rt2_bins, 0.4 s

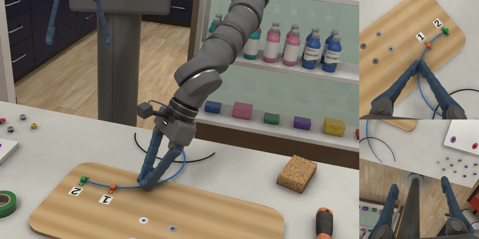R 399 -115 243, 0 0 -100, 6 -100 0, 124. L 698 36 28, 16 -39 -91, -96 -28 -5, 0. Camera 1412 -57 583, -86 18 -48, 16 98 9

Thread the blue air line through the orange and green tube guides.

0 128 128 128 128 128 128 0 128 123 128 128 128 120 255
